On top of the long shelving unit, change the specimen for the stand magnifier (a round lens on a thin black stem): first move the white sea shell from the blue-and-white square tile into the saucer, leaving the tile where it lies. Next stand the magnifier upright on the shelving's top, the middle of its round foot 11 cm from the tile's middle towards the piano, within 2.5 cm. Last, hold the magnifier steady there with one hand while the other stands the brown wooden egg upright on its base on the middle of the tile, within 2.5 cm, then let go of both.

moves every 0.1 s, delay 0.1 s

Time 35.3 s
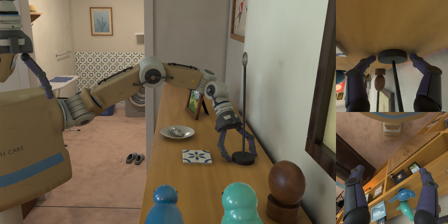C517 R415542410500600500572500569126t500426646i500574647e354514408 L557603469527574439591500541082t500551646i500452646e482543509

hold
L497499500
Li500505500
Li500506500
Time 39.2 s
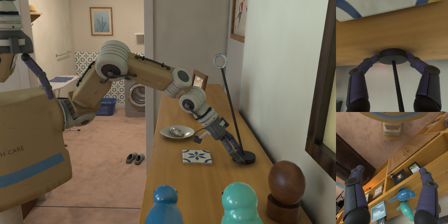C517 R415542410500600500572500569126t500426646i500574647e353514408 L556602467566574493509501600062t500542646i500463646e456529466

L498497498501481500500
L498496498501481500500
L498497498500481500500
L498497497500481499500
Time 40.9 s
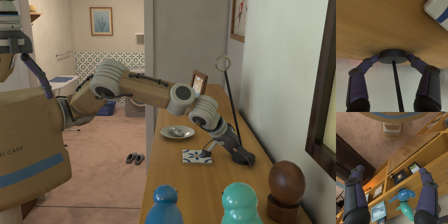C517 R415542410500600500572500569126t500426646i500574647e354514408 L557603465558574534450500586066t500544646i500461646e457540456

L497500501500501500500t500512500i500484500
L495499501500504500500t500514500i500483500
L492499501500509500500t500512499i500483499
L490498501501515499500t500504499i500488499
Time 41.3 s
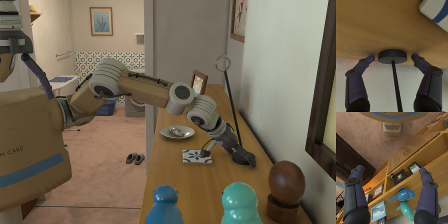C517 R415542410500600500572500569126t500426646i500574647e354514408 L556603465560574530455500589095t500558646i500446646e455538456

L489496503501519498500t500496500
L491495504501523498500t500494501i500498500
L493497505500525498500i500505501
L496498506500526499500t500498500i500508501
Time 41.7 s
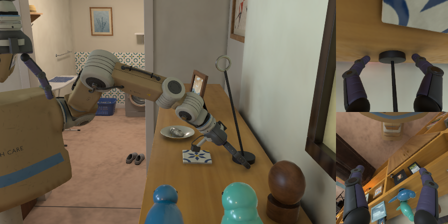C517 R415542410500600500572500569126t500426646i500574647e354514408 L553602466568572513481500598097t500554646i500440646e451533456

L497498507500527499500
L499498507500528500500
L500498506500527501500
L501498505500527501500
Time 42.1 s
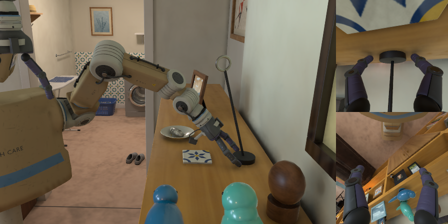C517 R415542410500600500572500569126t500426646i500574647e354514408 L553602468568572486521500598089t500553646i500447647e454528465

L501498505500527500500
L502498505500528501500
L503498504500528501500
L504498503500528501500
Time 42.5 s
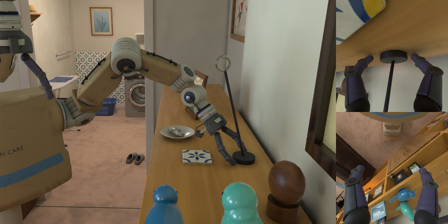C517 R415542410500600500572500569126t500426646i500574647e354514408 L554602469556573461557500582088t500553646i500448647e465527481

L504499501500527501500
L504499500501526501500
L503499500501523500500
L502499500500518500500
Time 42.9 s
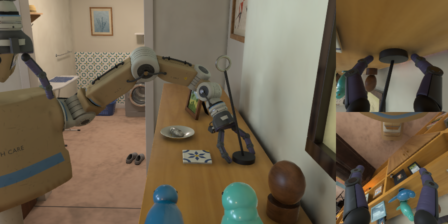C517 R415542410500600500572500569126t500426646i500574647e353514408 L557603469534575443586500551088t500553646i500448647e479538501

L500499499499512500500
L499499500499507499500
hold
L496498500500500500500
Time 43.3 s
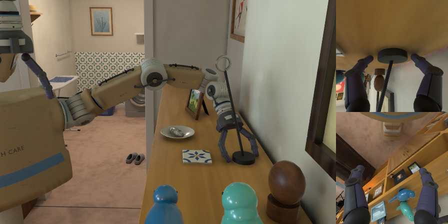C517 R415542410500600500572500569126t500426646i500574647e353514408 L558603469527574439592500540088t500553646i500448647e483544508

hold
hold
hold
hold
L496498499
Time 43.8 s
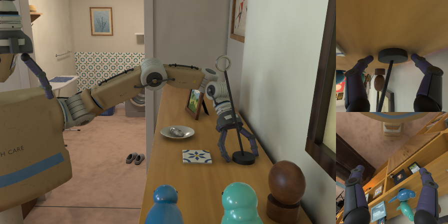C517 R415542410500600500572500569126t500426646i500574647e353514408 L557603469527574439591500541088t500553646i500448647e483544508

L495497499
hold
hold
L497498500
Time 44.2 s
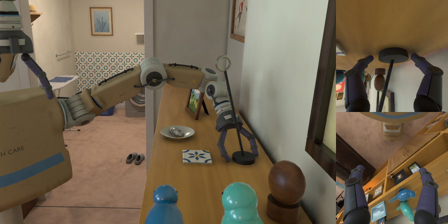C517 R415542410500600500572500569126t500426646i500574647e353514408 L557603469527574439591500541088t500553646i500448647e483544508

hold
Lt500498500i500505500
L498499501
L498498501t500498500
L498498501t500497500i500505500
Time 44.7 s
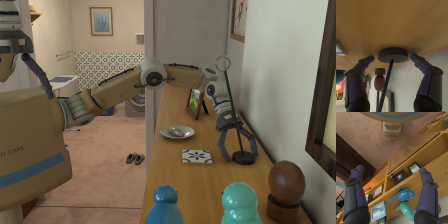C517 R415542410500600500572500569126t500426646i500574647e353514408 L557603469527574439591500541084t500552646i500451647e483544508

Lt500497500i500505500
Lt500497500i500505500
Lt500497500i500505500
Lt500497500i500505500
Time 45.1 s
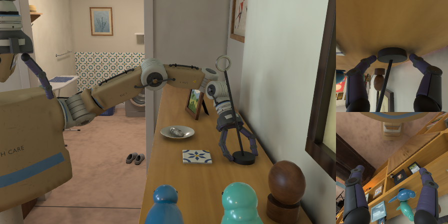C517 R415542410500600500572500569126t500426646i500574647e353514408 L558602469527574439591500541075t500548646i500456647e483545509

Lt500497500i500505500
Lt500496500i500501500
Lt500496500
Lt500495500i500499500
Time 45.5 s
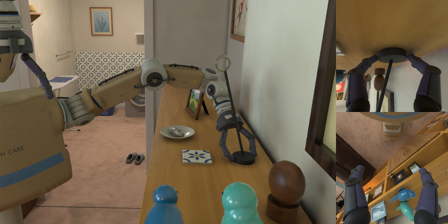C517 R415542410500600500572500569126t500426646i500574647e353514408 L558602469527574439591500541069t500544646i500459647e483545508

Lt500493500i500512499
Lt500482498i500529494
Lt500472494i500543486
Lt500471493i500544485
Lt500469492i500545484
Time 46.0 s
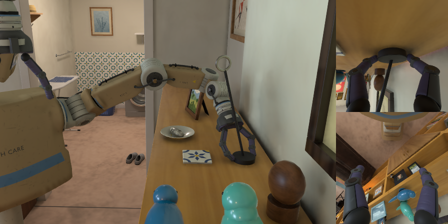C517 R415542410500600500572500569126t500426646i500574647e353514408 L558603469527574439591500541063t500541646i500461646e483545508

R498499500502500499500t500508500i500492500 L496497500
R499497500507499498500t500512500i500488500 L496492499
R499495500513499497500t500511500i500489500 L493488497
R500494500519499497500t500509499i500490499 L486487492500499499500
R501493500524498496500t500506500i500489500 L478489488500497500500
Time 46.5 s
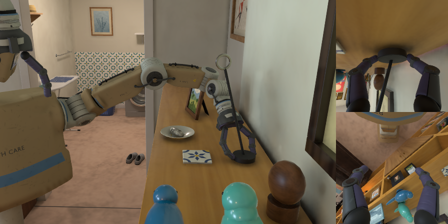C517 R416541411502599510571492570110t500436646i500563647e353514404 L557601469527574439591500541063t500541646i500461646e483543508

R504492500528497495500t500505500i500489500 L473492485500496500500
R508492500532496495500t500506500i500488500 L470495484500496500500
R511493501532496494500t500507500i500489500 L470497485500496500500
R513494503532496492500t500508500i500489500 L470498485500496501500
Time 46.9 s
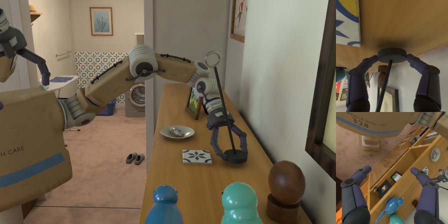C517 R419537412506588548567461563090t500444646i500551647e355518388 L548598463531574440589500546063t500541646i500461646e474532495

R512496504531496488500t500508500i500488500 L469498484500496501500e477485475
R512497503529498483500t500508500i500488500 L468498483500496501500e476487475
R511498503525500478500t500508500i500488500 L468497483500495501500e475490475
R511500503522502474500t500508500i500495500 L468497483501495501500e474492475
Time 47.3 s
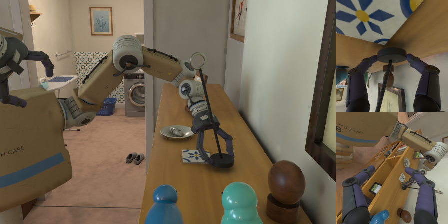C517 R427535414516553583552424538064t500455646i500535647e353531363 L535599455535574443585500553063t500541646i500461646e460523481

R512502504517504471500t500508500i500495500 L469497483501496500500
R513502505512505469500t500511500i500497500 L470497483500496500500
R514503506508507468500t500501499i500496499 L472497485500496501500
R514503507504509468500t500509498i500484496e491518485 L475498487500497501500
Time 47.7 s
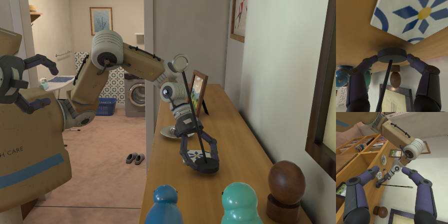C517 R434535415536522591516403517047t500466646i500530647e348544350 L523599447540574446581499559063t500541646i500461646e448520471

R515504507500510467500t500505500i500499500e494512490 L479503489500497500500
R516504506497511467500t500511499i500488497e499510494 L485506493
R518504506495511468500t500502501i500507502e503510497 L492507497
R519504506492512469500 L497506500499500501500
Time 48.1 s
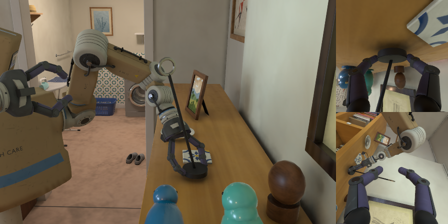C517 R440536417552503585478404517034t500472645i500523645e346547347 L516600443542574448579499562063t500541646i500461646e443521466

R521503507490513471500 L499502501
R522501508489513471500
R524501508487514472500t500499500
R526500507486515474500e522501513
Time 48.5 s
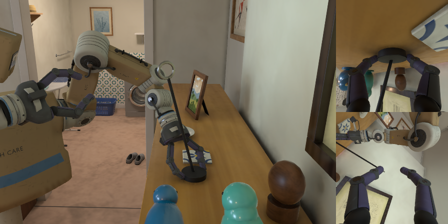C517 R450537419564488575444425536039t500472646i500527647e350550349 L516602443541574447579500562063t500541646i500461646e443521465

R529498508484517476500
R531496509483518477500
R533495510482519480500
R534493511481520484500
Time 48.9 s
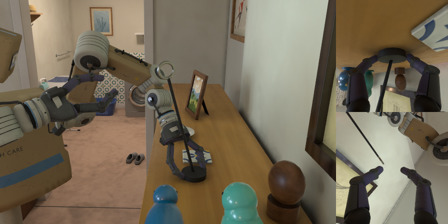C517 R464537422574478563434459563040t500471646i500528647e359549355 L516602443541574447579500562063t500541646i500461646e443521465

R532492510481519489500
R528492509483517493500e516483531
R523492508486515496500e513483529
R516493506490512498500e509488523
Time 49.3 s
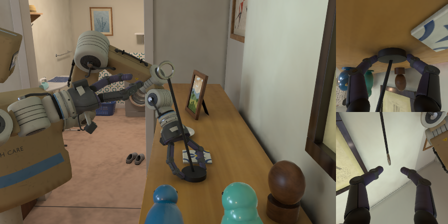C517 R480534426586479547451494587040t500471646i500528647e369542370 L516602443541574447579500562063t500541646i500461646e443521465

R507495503e505495512
R500498500499502500500
hold
hold
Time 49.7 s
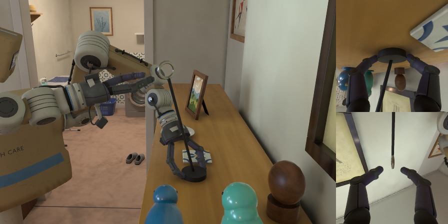C517 R484533427589481541458500591040t500471646i500528647e370541373 L516602443541574447579500562063t500541646i500461646e443521465

hold
hold
R496498501
R495497501
hold
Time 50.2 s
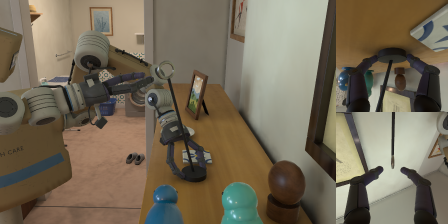C517 R483533427589481541458500591040t500471646i500528647e370540373 L516602443541574447579500562063t500541646i500461646e443521465

hold
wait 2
Re503507497
Re504512494
R500498501t500505500i500494500e506515496
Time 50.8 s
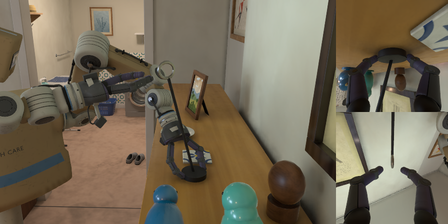C517 R483533427589481541458500591040t500471646i500528647e370542371 L516602443541574447579500562063t500541646i500461646e443521465

R506497503e511514504
R513495507t500505500
R517494510t500505500i500495500
R517495510t500502500i500497499
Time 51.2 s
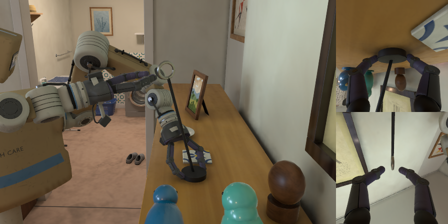C517 R487532429589481541458500591030t500476646i500523647e373545374 L516602443541574447579500562063t500541646i500461646e443522465

R512496507t500510497i500485495
R507496504t500502500i500496499
Rt500509497i500486495
R498498501t500497502i500506503
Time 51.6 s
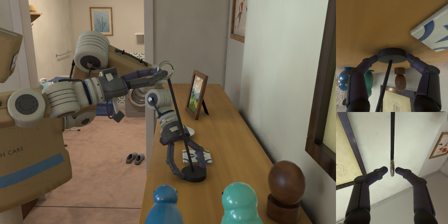C517 R494530432589481541458500591014t500483645i500514644e378548381 L516602443541574447579500562063t500541646i500461646e443522465

Rt500497501i500506502
Ri500509503
Rt500504500i500497501
Rt500504500i500496500
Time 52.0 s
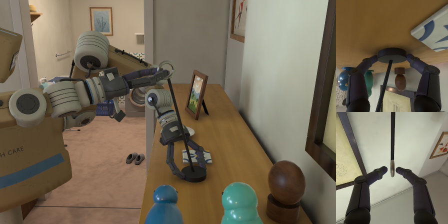C517 R494530432589481541458500591020t500481646i500518646e378548381 L516602443541574447579500562063t500541646i500461646e443522465

Rt500504500i500495500
Rt500504500i500495500
Rt500504500i500495500
Rt500504500i500495500
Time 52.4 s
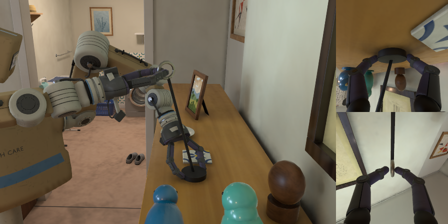C517 R494530432589481541458500591009t500487646i500512647e378548381 L516602443541574447579500562063t500541646i500461646e443522465

Rt500504500i500495500
Rt500504500i500495500
Rt500504501i500500499
Rt500502500i500501499
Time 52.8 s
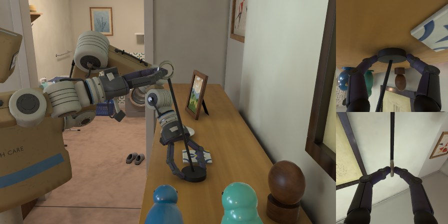C517 R493530432589481541458500591001t500491646i500509647e378548381 L516602443541574447579500562063t500541646i500461646e443522465

Rt500502498i500494497
Rt500504497i500487495
Rt500507496i500483493
Ri500486495
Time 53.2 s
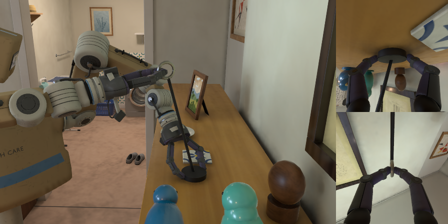C517 R494530432589481541458500591000t500492645i500507646e378548381 L516602443541574447579500562063t500541646i500461646e443522465

Ri500488495
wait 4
R498499499
hold
hold
hold
L498497500
hold
R497498500
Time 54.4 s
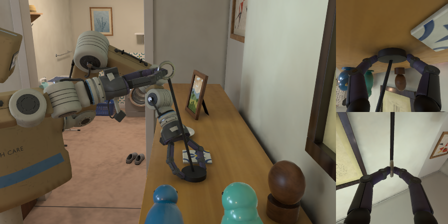C517 R494530432589481541458500591000t500492645i500507646e379548381 L516602443541574447579500562063t500541646i500461646e443522465

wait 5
L498498500500500500500t500475495i500537490
Lt500490499i500515498
Lt500501500i500499500
Lt500503500i500497500
Lt500505500i500496500
Lt500515500i500485500
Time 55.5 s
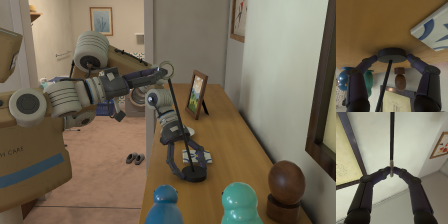C517 R494530432589481541458500591000t500492645i500507646e378548381 L516602443541574447579500562068t500543646i500458647e443522465

Lt500516500i500481499
Lt500511500i500486500
Li500494500
hold
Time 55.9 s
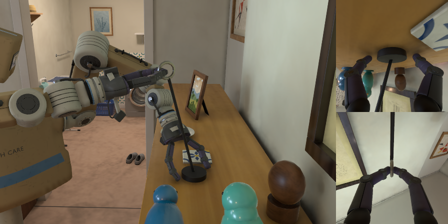C517 R494530432589481541458500591000t500492645i500507646e378548381 L516602443541574447579500562100t500559646i500442647e443522465

Li500501500
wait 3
L497498501
L496497502
L494495504
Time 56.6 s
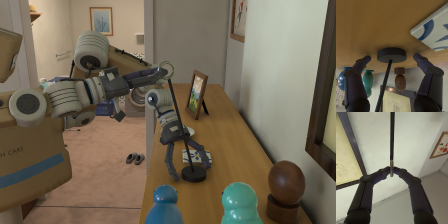C517 R494530432589481541458500591000t500492645i500507646e378548381 L516602443541574447579500562100t500559646i500442647e443521465

L492492508
L490488513
L489483524499499499500
L489479534496497498500
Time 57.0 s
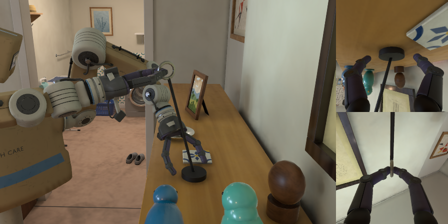C517 R494530432589481541458500591000t500492645i500507646e378548381 L513599447541574447579500562100t500559646i500442647e441519467

L498477540491491496500
L510478540486485494500
L520480530484481493500
L527480517484479493500e508499510
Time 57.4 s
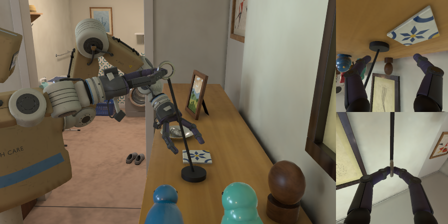C517 R494530432589481541458500591000t500492645i500507646e378548381 L515590463555562444568505573100t500559646i500442647e440513479

L533482498485480494500e507506491
L537484483485483495500
L538487471486489495500
L538490464487494494500
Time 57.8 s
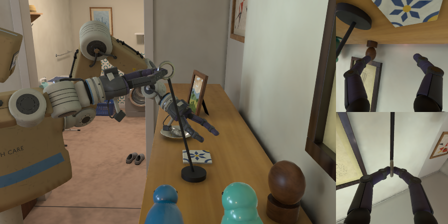C517 R494530432589481541458500591000t500492645i500507646e378548381 L531583461573545449548519586100t500559646i500442647e443515477

L534493462491499493500
L532494459494503491500
Rt500509496i500489495 L528495456498508489500
L525497453501512488500e525524492
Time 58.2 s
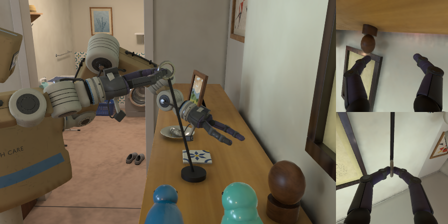C517 R494530432589481541458500591000t500492645i500506646e378548381 L547580445577532444551523583100t500559646i500442647e450523468

L519499453503517488500
L514501455505522490500
L508502459507524493500
L503503466508523495500
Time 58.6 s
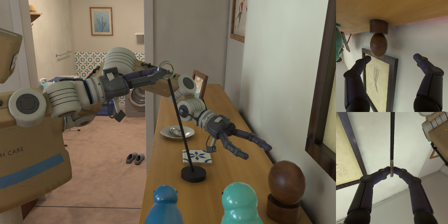C517 R494530432589481541458500591000t500492645i500507646e378548381 L556581423560526425576509564100t500559646i500442647e465535469

L498501473508519497500
L497500479508515498500
L496500487505509498500
R497499500
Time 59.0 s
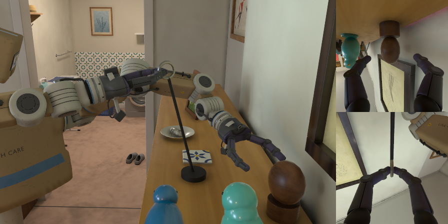C517 R494530432589481541458500591000t500492645i500507646e378547381 L556582414544533417588500547100t500559646i500442647e473542472

hold
hold
L500499495t500496500i500504500
L503501489t500495500i500505500
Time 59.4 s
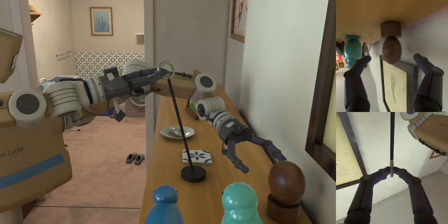C517 R494530432589481541458500591000t500492645i500507646e378548381 L556582414544533416589500546100t500559646i500442647e473542472

L505502485
L506503483t500497500i500504500e508519495
L506503482i500502500e509521495
L506502482t500500501i500505500e509521498
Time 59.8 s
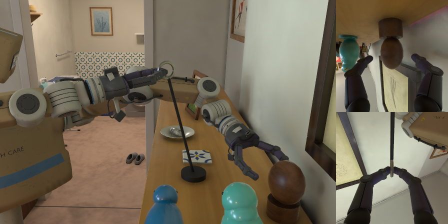C517 R494530432589481541458500591000t500492645i500507646e378548381 L560584406544533416589500546089t500553646i500447647e476548471

L506502484t500491501i500517500e510522500
L505502486t500497500i500506500e510522502
L503501489t500500499i500496500
L501500492
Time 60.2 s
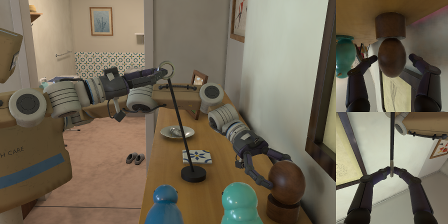C517 R494530432589481541458500591000t500492645i500507646e378548381 L563585400544533416589500546077t500550646i500455647e479555471

hold
hold
hold
hold
hold
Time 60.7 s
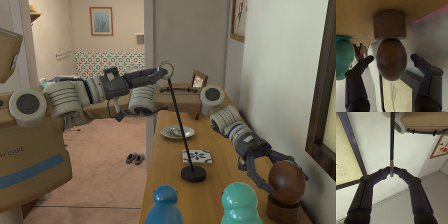C517 R494530432589481541458500591000t500492645i500507646e378548381 L564586399544533416589500546087t500552646i500448647e479557471

hold
L495498501
L494498502
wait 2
Ri500490496
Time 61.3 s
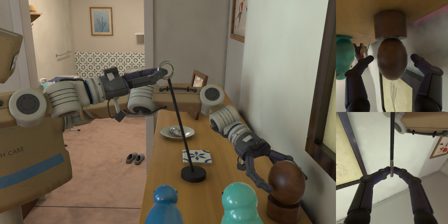C517 R494530432589481541458500591000t500492645i500507646e378548381 L564586399544532416589500546087t500552646i500448647e479556471

Lt500494500i500505500
hold
hold
Li500505500
